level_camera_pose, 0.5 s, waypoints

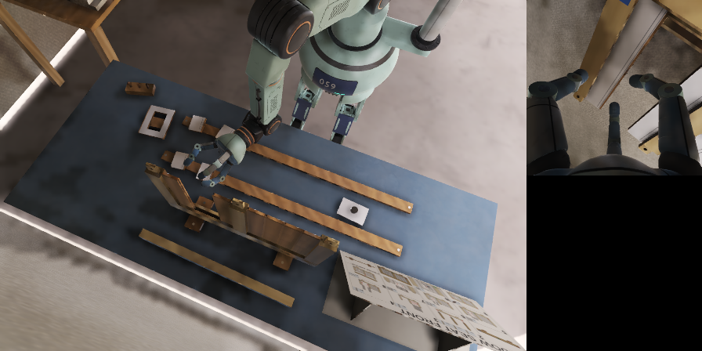R -148 828 345, -71 1 -70, 70 1 -71, 61, tips 0 -50 147, 29 17 147, -28 17 147. Base. Camera 1026, 3 92 38, 100 -3 0
R463707336429501430570501429061t500500500i500500500m500500500 B500500500

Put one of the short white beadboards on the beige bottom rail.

R461715343436549440575520437060t500512500i504502500m496503500
